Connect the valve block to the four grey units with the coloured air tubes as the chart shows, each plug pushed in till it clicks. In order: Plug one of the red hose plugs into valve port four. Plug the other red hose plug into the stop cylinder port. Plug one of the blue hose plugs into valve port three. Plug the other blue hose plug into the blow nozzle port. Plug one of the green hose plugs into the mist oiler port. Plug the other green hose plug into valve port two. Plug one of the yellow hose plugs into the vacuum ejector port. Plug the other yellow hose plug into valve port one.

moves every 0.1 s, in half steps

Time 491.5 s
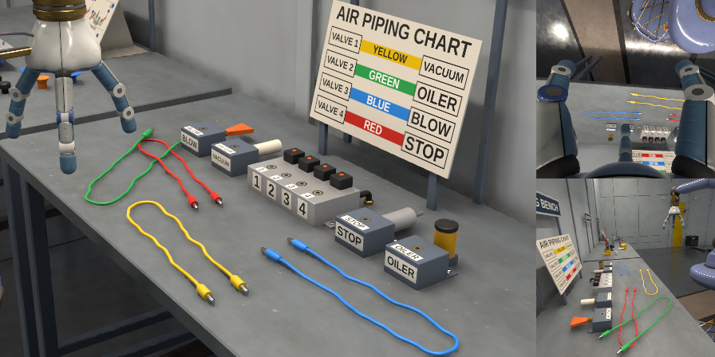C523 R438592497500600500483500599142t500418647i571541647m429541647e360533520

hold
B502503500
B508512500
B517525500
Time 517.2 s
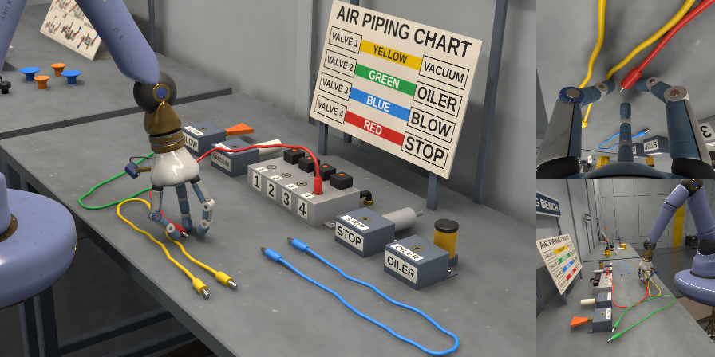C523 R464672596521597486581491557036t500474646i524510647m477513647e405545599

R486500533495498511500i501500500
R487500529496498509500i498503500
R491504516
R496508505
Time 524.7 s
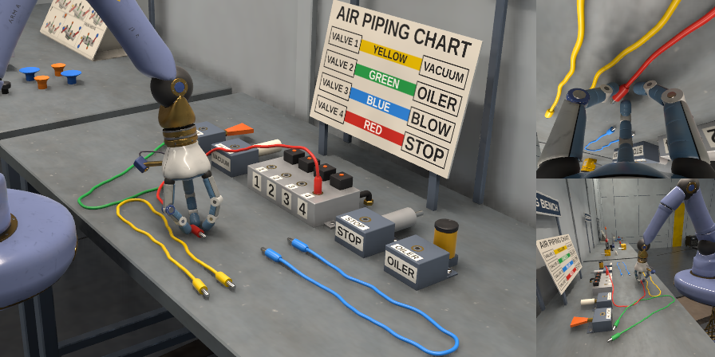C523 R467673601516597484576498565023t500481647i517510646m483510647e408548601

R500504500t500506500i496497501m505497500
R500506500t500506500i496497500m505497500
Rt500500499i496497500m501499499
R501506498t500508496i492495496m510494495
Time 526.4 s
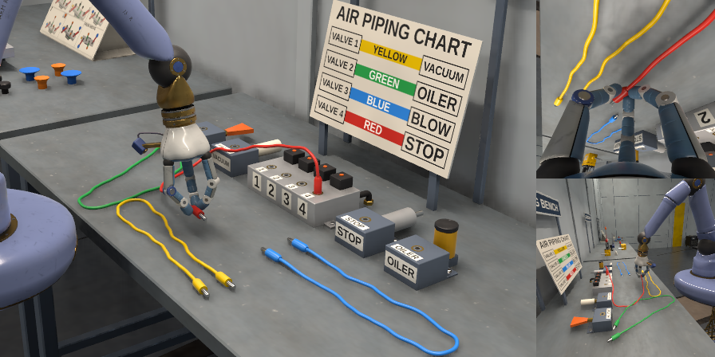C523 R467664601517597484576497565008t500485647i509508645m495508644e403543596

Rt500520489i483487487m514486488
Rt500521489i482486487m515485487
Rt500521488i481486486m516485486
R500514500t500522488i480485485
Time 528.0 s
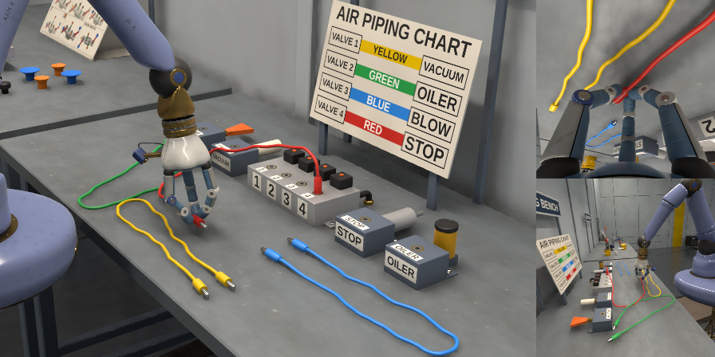C523 R467667601517597484576498565007t500486647i508508644m496509644e405545598

Rt500521489i481485486m515484486
R502496501t500522488i480485485m516484485
Rt500519490i484487489m512486489
hold
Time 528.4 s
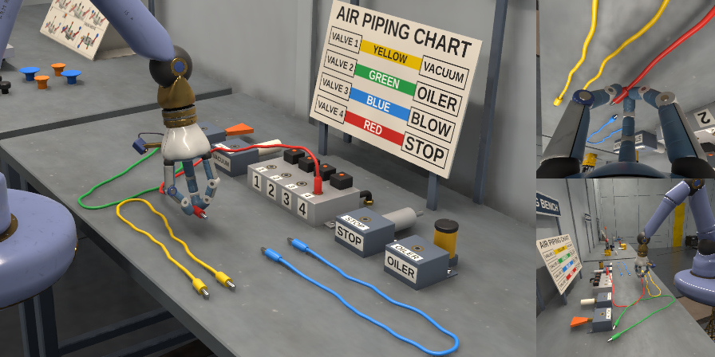C523 R467664601516597484576498565008t500486647i508508645m496509644e403543596

hold
R501518498504500502500
R501540498507500505500
R502548496508500506500i484487488m513486489
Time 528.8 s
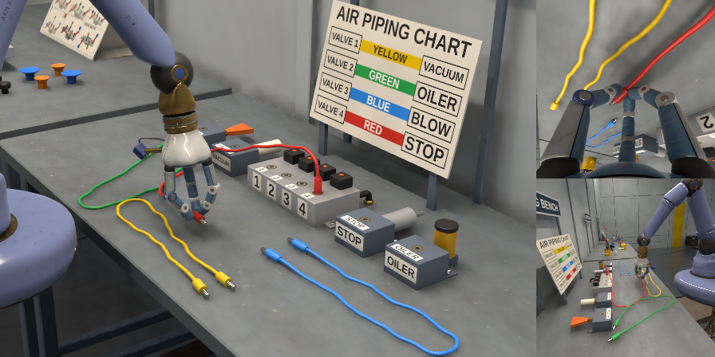C523 R467668601515598486576498565008t500486647i508508645m496509644e406545597

R501540498507500503500t500522488i481485485m516484486
R498522499506500502500t500524486i478484482m518483483e516508503
R500508500m519482482e506504502
Rt500520489i483486487m514485488e502500501
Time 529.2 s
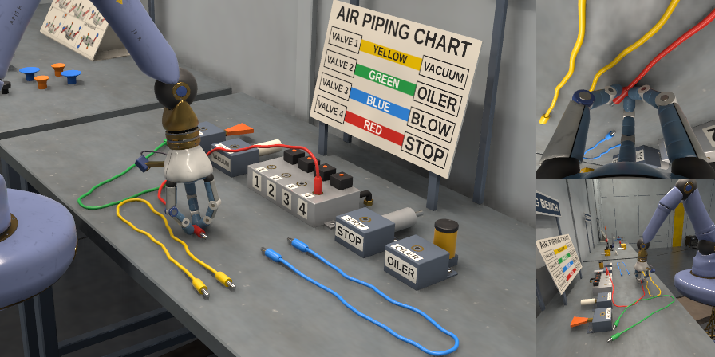C523 R467673601513599490576497565007t500486647i508508645m496509644e411547598

Rt500521488i481485486m516484486
Rt500523487i480484484m518485484
R500500500t500518489i484487487m514488488
Rt500505496i498495496m500496497
Rt500492499i511503501m486504502
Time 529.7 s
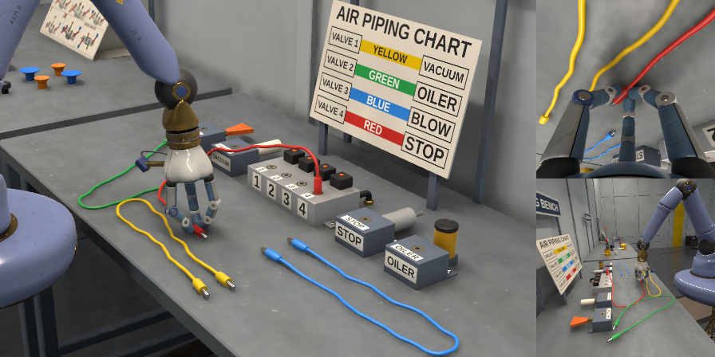C523 R467673601513599490576497565008t500485647i508508644m496509644e411547598

R500498500t500489500i514505502m483506503
Rt500489501i515505503m482506504
Rt500494501i508503502m490502502
R500502500i503501501
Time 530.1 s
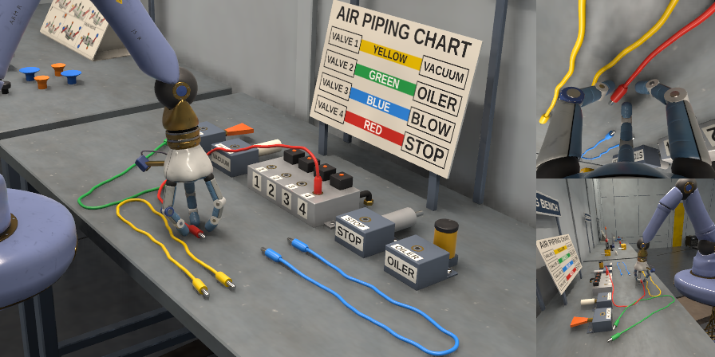C523 R467673601513599490576497564035t500474647i521512646m478514647e411547597

R500506500m499499500
Rt500501500i502501501
hold
hold
R502502496t500505500i499499501m504498500
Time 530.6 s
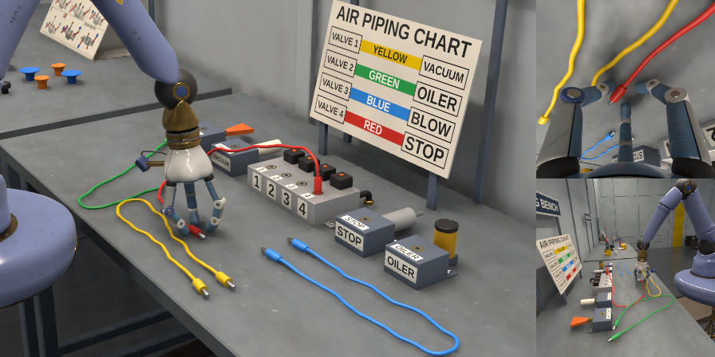C523 R467673601513599490576496564034t500475647i521512646m478513647e411547597

R504500495500498500500t500506500i498499501m505497500
Rt500506500i497498501
R501504498t500506500i496498501m505497500
Rt500506500i496498501m505497500
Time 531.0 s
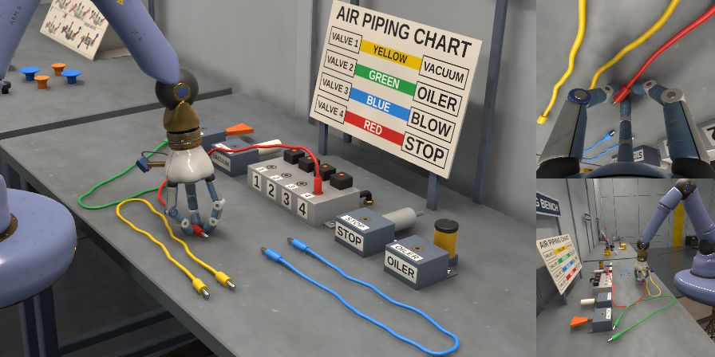C523 R468673601513599491576496565022t500482647i517510646m483510647e411547597

R500506500t500506500i496498501m505497500
Rt500500499i496498500m501500499
Rt500508497i493496497m509495496
Rt500521489i478487486m525485484
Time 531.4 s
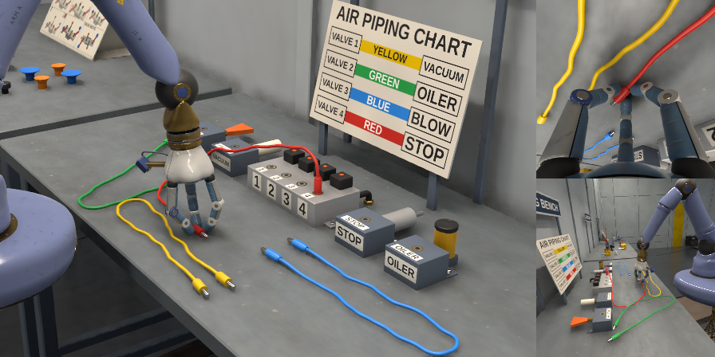C523 R468673601513599491576496565015t500484647i513509646m487509646e411547597

R501506498t500532480i467480471m535479470
Rt500534476i464478466m535477466
Ri468478469m528477470
hold
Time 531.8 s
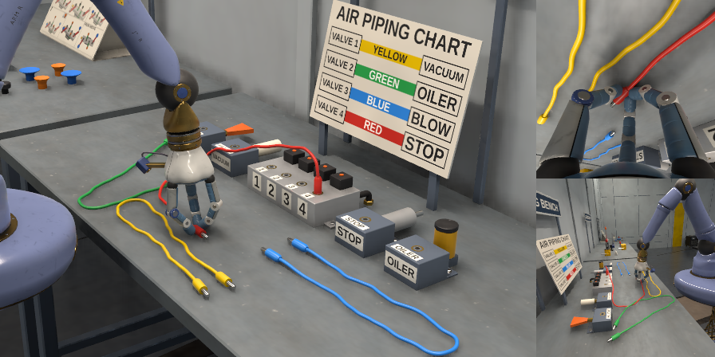C523 R468674601513599490576497565007t500487646i508509644m498509643e411547597

hold
R500494500
R500480500
R500458500t500530480i471479473m524478474
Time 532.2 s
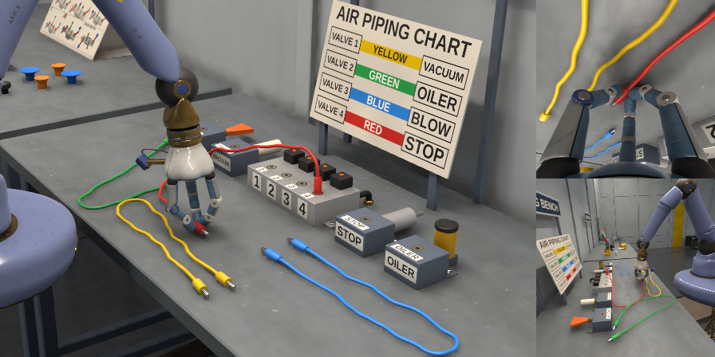C523 R468671601513599491576496565007t500487646i508509644m498510643e410546596

R500444500t500525485i476482480m519481481
R500458500
Rt500529482i473480476m522479477
Rt500528482i473481477
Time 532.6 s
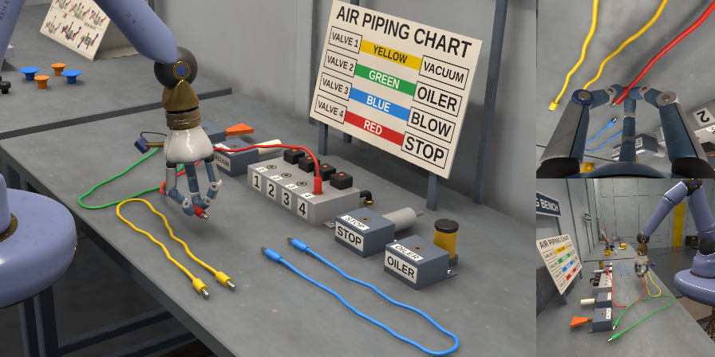C523 R468664601513599491576496565008t500486646i508509644m498509643e406543593

Rt500524486i478483482m517482483
R502496496501502498500
R512480481511510496500
R522462464521516492500
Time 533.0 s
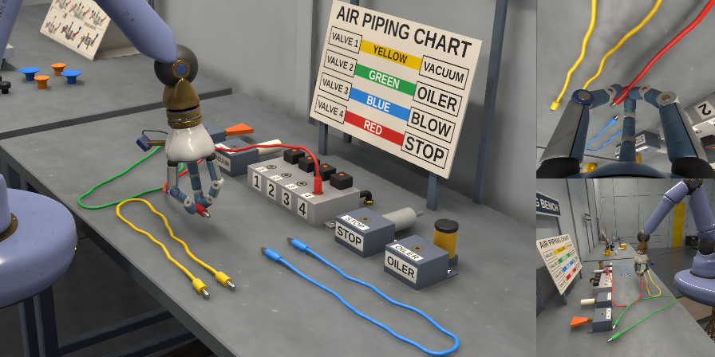C523 R470661598515599495579492561008t500486646i508509644m497509643e405542591

R527450453527522488500
R529448454529522489500
R531448453528522490500
R535450450528522490500
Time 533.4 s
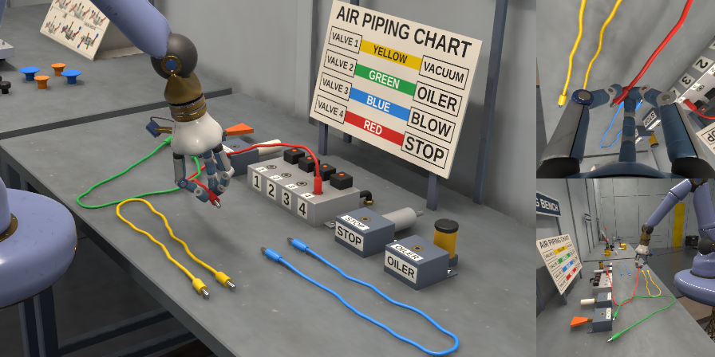C523 R476650589523597512586474544008t500486646i508509644m497509643e401537577

R538454447530522491500
R543460447530522491500
R550464445530522491500
R552468446530522491500t500526484i476482480m519481481
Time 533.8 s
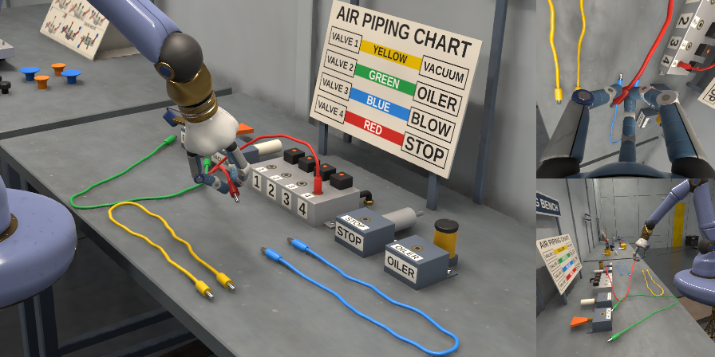C523 R487641576533589530589460520008t500486646i509508644m498509643e402537569

R554472445530522491500t500525486i477483482m518482483
R557476444532522492500t500526484i476482480m519481481
R560478443532522492500t500529481i472481475m522479477
R561480444532522492500t500532478i469479471m525478472e550522480
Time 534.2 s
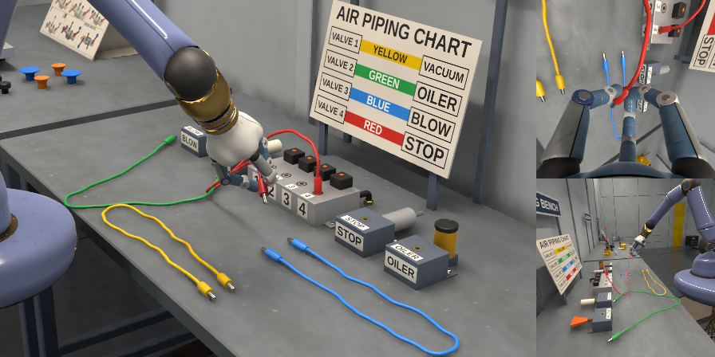C523 R498636566542581541589454499007t500486646i509508644m498509643e408539565

R561478446532520492500t500533476i468478468m526477470
R565478452532520492500i468478469
R569482467532520492500t500533477
R575486489534522493500
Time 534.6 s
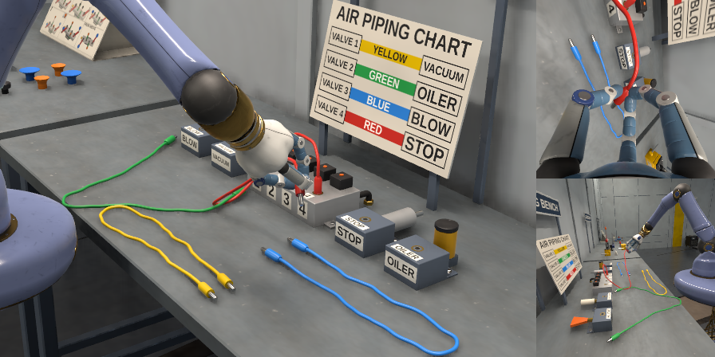C523 R513632558552568552585453476007t500487646i508508644m498510643e419545560

R570492519534522493500
R562498544532520492500
R553504560533520495500
R548508566533520495500
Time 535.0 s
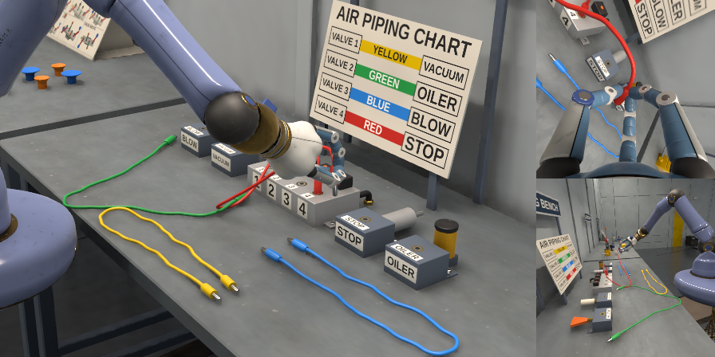C523 R526631568562552558578459453007t500487646i509508644m498510643e427550559

R544508569534518493500
R540510569535518494500
R539518567535518495500
R538526564535518495500
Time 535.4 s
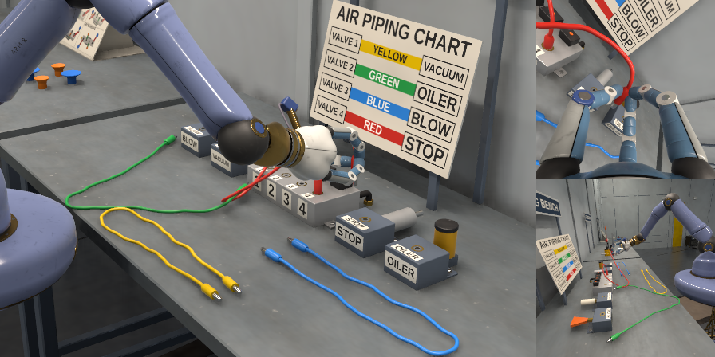C523 R535633581572535560570470435007t500487646i509508644m498510642e433555560

R532542557535516495500
R521556546535516494500
R511566529533514495500
R502570516530512496500
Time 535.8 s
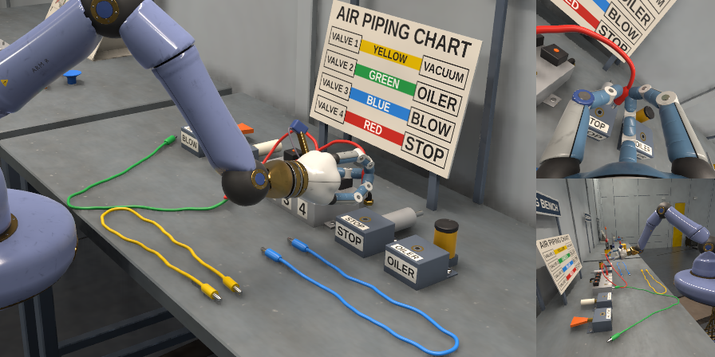C523 R540644589579518559561485422007t500487646i509508644m498510642e443566560

R499560508519508497500t500531479i470479472m524477474
R499546506t500525484i476483479m518481481
R500524504t500524486i477483482m517481483
R499508502
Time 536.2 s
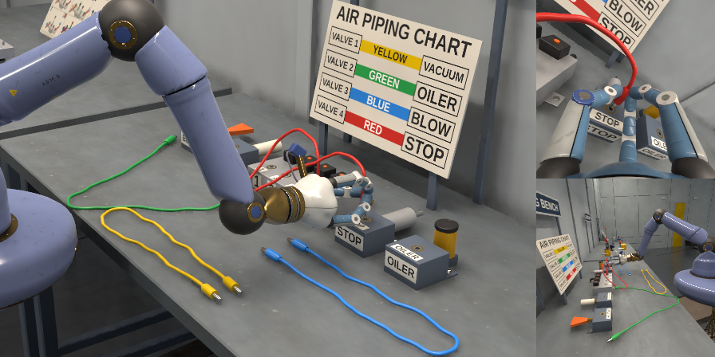C523 R540652590581514558559488420008t500486646i509508644m498510643e448574560

hold
hold
R502504496512502503500
R504506495521502502500
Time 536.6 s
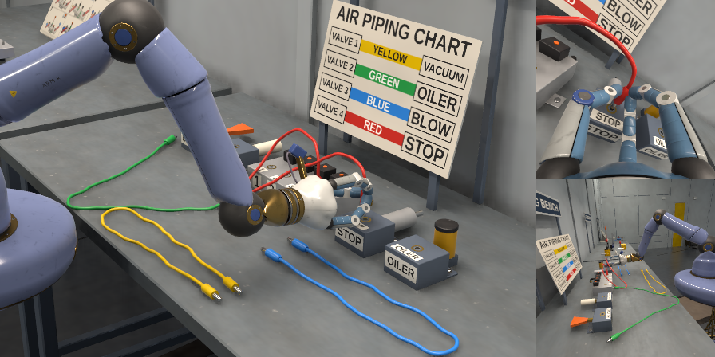C523 R540653589581512558558493419008t500486646i509508644m498510643e449575559

R506508496516502503500
R504508500
R504508502
R504508500
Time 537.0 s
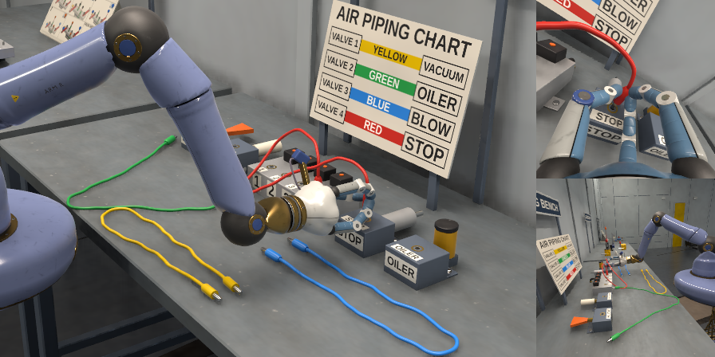C523 R541655589581510558558498419008t500486646i509508644m498510643e450578558

R502510501
R498510499
Rt500526484i475482479m519481481
Rt500525485i476484481m517482483
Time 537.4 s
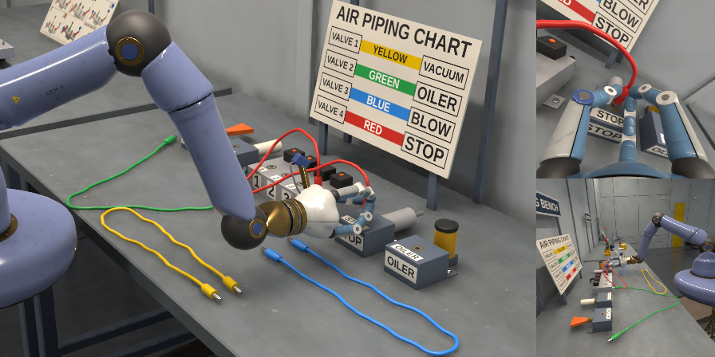C523 R541656589581509558558498419008t500486646i509508644m499510643e451579557

Rt500528482i473482477m520480479
Rt500531480i470480473m523478475
R500502500499500502500t500533476i467478468m526477470
R501502503490500513500
R501500503482500527500
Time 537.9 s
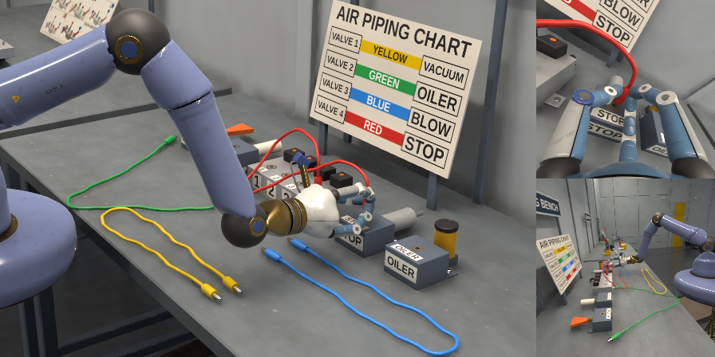C523 R541656589581514558558497419007t500487646i509508644m499510643e450577558

R501498503478500532500t500531479i469479472m523477474
R500500500478500532500t500526484i475483479m518480481
R503508499484500521500t500522488i479485484m514483486
R501518498t500518490i483488488m509485490
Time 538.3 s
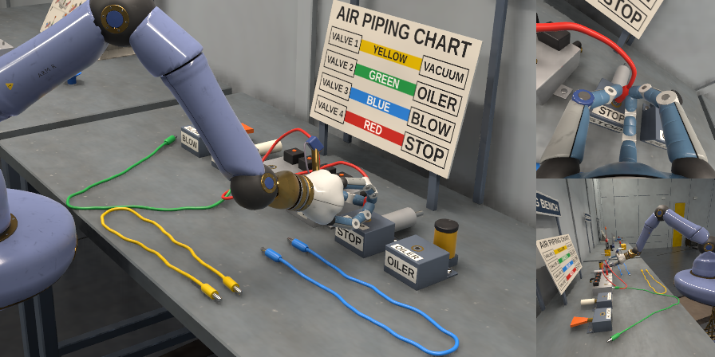C523 R541657589576537554559497419008t500486646i510508644m500510642e445569562

R502528501t500515493i487491492m504488494
R502536501t500511495i491494495m499491498
R504534502t500508497i494496498m494494501
R505528504t500509496i491495496m495494501
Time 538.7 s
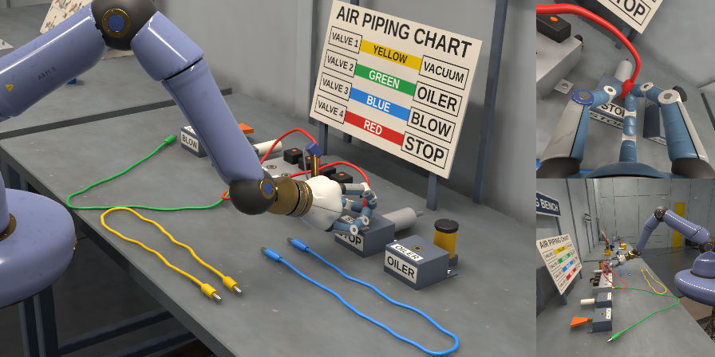C523 R541660589576537554559498419010t500485647i513509645m502508641e447571562

Rt500510496i491494496m495494501
Rt500511495i490493495m496493500
R507514505i489493495m498495500
R503506503t500507496i493495496m494497501
R500500500t500499498i500499499m487501504
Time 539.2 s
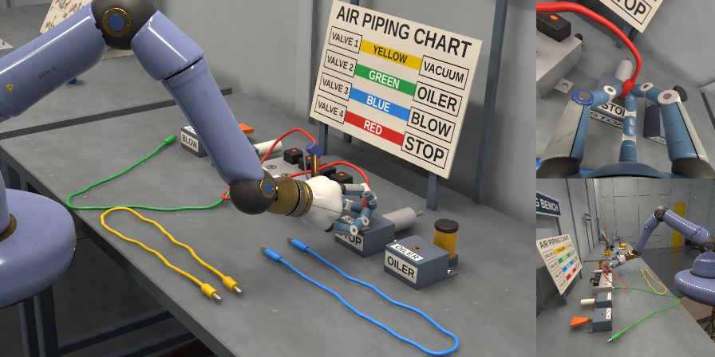C523 R541660589575538554559497419010t500485647i512509646m501509641e446570562

R500496500t500494500i505501501m483504505
R502492501t500494500i507502501m481504506
R501478503t500494501i508502502m480504506
R503468503t500498500i504501501m481505505
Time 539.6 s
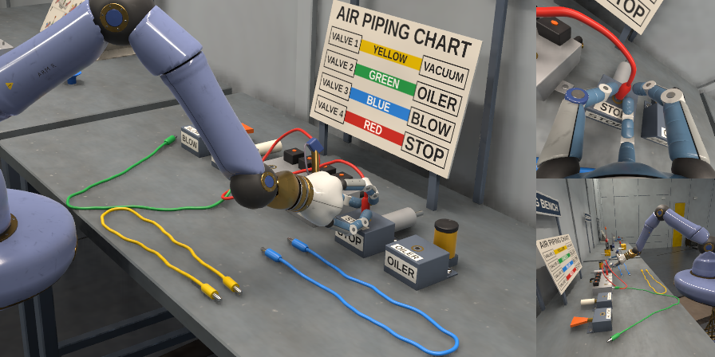C523 R541657589575539553559497419023t500479647i518511646m487510645e445568562

R501474503i501500500m485502503
Rm499500500
R502496501i499500500m504498499
Rm506498499
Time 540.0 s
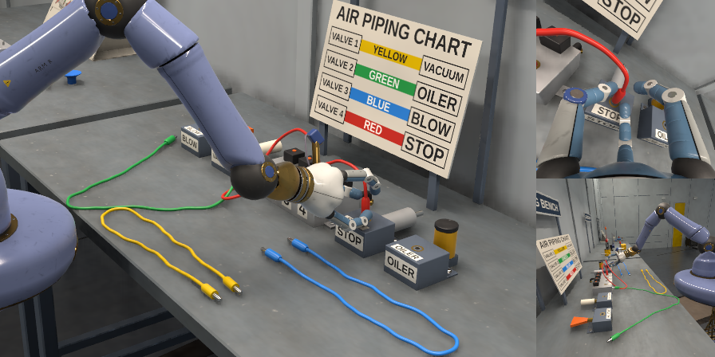C523 R541654589575539554559498419030t500478646i519511646m478512647e443566562

hold
hold
Rt500505500i496497500m505498500
Rm505498500
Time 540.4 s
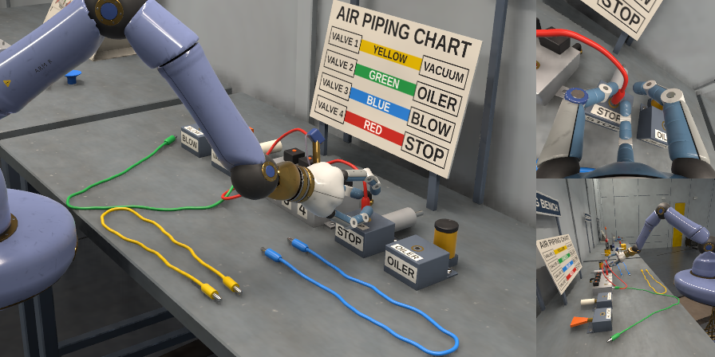C523 R541654589575538554559498419023t500481646i517510647m483510647e443566562

Rt500505500i495497500m505498500
Rt500505500i495497500m505497500
Rt500499500i495497500m505497500
Rt500499500i495497500m505497500
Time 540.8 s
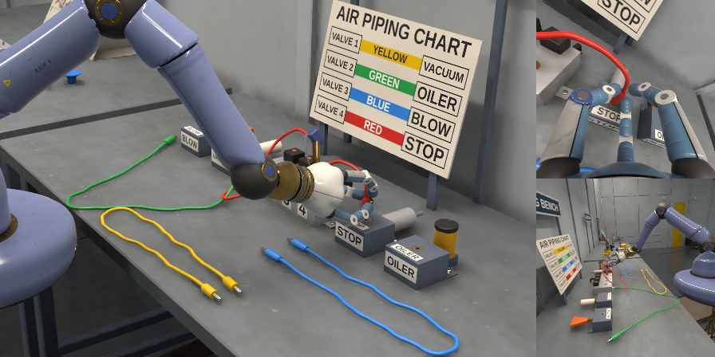C523 R541654589575538554559498419014t500483647i511506647m487508648e443566562

Ri495497500m500499499
R500500500i495497500
Ri495497500m499500499
Rt500508497i491495494m511494495
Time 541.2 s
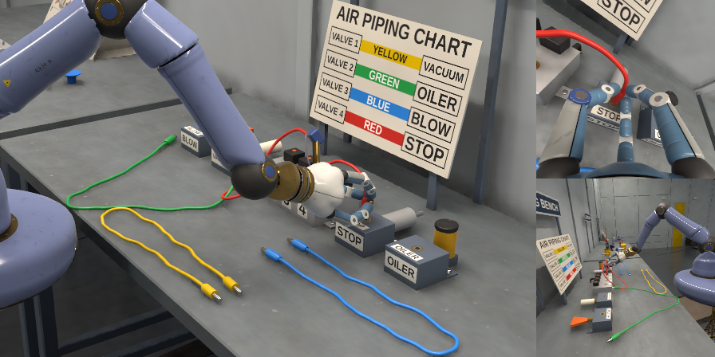C523 R541654589575538554559498419010t500482647i507504648m487507647e444566562

Rt500507497i493496495m510494496
hold
R500502500
R500504500
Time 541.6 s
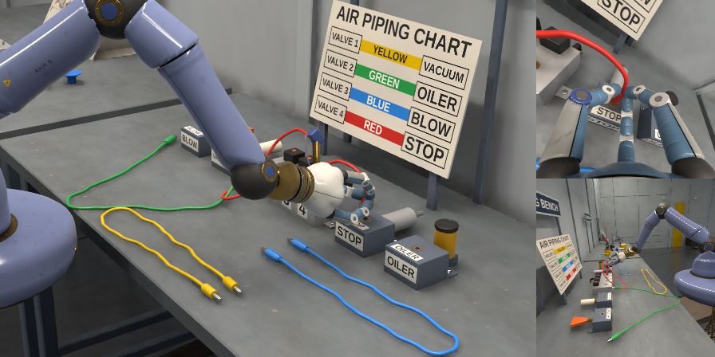C523 R541654589575538554559498419006t500484646i505503646m492507646e444566562

R500506500
R500512500
R502518501
R502520501
